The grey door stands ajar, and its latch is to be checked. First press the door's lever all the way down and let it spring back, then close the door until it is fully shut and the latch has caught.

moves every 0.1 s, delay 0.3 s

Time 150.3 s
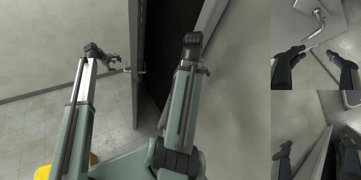C553 R579621360537593504407537497126t500425646i512574647m488574647e550576336 L466647419542580543451560437054t500536646i512465647m488465647e443601368

L500499500
hold
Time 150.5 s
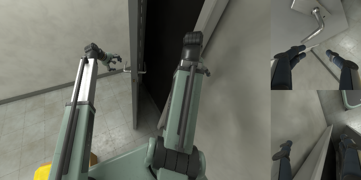C553 R579621360537593504407537497126t500425646i512574647m488574647e550576336 L466648419542580543450560438054t500536646i512465647m488465647e443601368

hold
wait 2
L499498500
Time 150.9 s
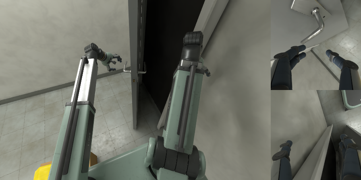C553 R579621360537593504407537497126t500425646i512574647m488574647e550576336 L467648419542580543450560438054t500536646i512465647m488465647e443601368

hold
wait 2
L505501504
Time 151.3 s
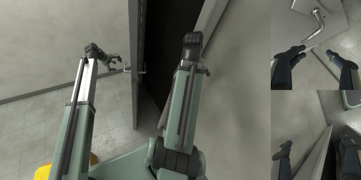C553 R579621360537593504407537497126t500425646i512574647m488574647e550576336 L467647419542580543450560438054t500536646i512465647m488465647e443601368

L512502509
L521506514
L525510517
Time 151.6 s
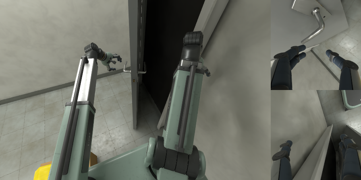C553 R579621360537593504407537497126t500425646i512574647m488574647e550576336 L466647419542580543450560438054t500536646i512465647m488465647e443601368

L522516514
L516520509
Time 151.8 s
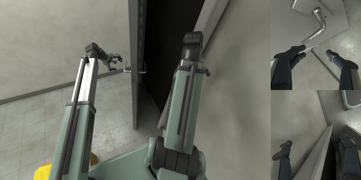C553 R579621360537593504407537497126t500425646i512574647m488574647e550576336 L469648421542580543450560438054t500536646i512465647m488465647e446601370

L509520504499498499500
L504518501498496498500
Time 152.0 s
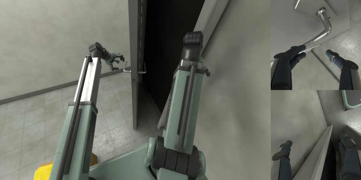C553 R579621360537593504407537497126t500425646i512574647m488574647e550576336 L473650424542580543450560438054t500536646i512465647m488465647e449604373

L502514500497494498500
L502514498495493497500
